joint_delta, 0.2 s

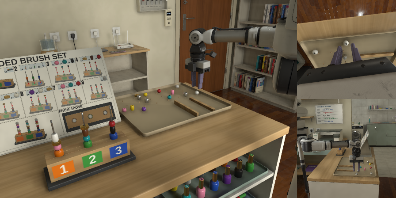R joints 62 93 -93 89 92 -88 109, 776 -175 52, 0 -2 -100, -99 -13 1, 28. Torso joints 655. Base. Camera -18 516 426, 81 -44 -39, -49 -87 -3

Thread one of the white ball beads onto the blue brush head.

R497485490493486510496500 B500500500
